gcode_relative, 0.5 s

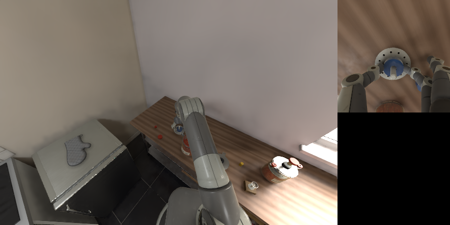R 697 187 29, 2 -3 -100, 47 -88 3, 49, tips 0 -38 176, 30 95 176, 0 34 178, -30 96 176. Base. Camera 21 171 883, 71 13 -69, 18 -98 0

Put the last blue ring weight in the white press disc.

G91 G1 X0.2 Y-1.0 Z8.7 A0.0 B0.0 C0.0 S55.6
M100 (thumb) 0.0 -14.2 2.3
M100 (middle) 0.0 21.2 4.8
M100 (ring) 0.0 1.6 -0.3
